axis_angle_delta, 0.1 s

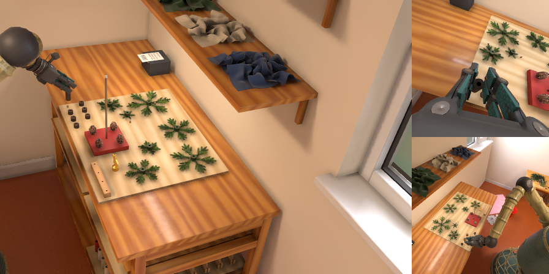R 580 341 950, 66 24 -71, 34 -94 0, 21. Camera 700 -1456 2084, 21 77 -61, 98 -18 12

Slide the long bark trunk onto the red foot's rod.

position: 1.7 -3.5 4.7; rotation: 0.00 0.01 -1.00 1.0; gripper: 0.0
